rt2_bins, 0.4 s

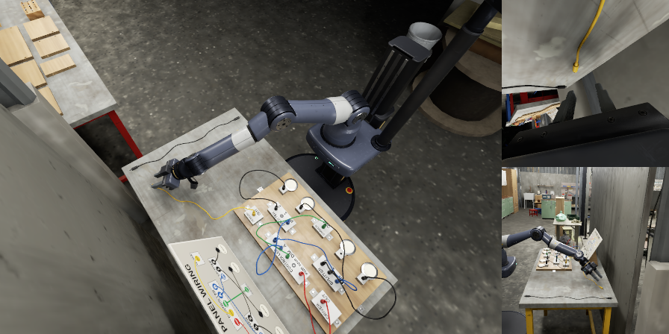R 847 -261 74, 67 -47 -58, 61 79 6, 40. Base. Camera 841 326 1008, -32 -39 -87, -80 60 3

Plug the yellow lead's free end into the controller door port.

0 133 119 106 120 132 134 163 128 128 128
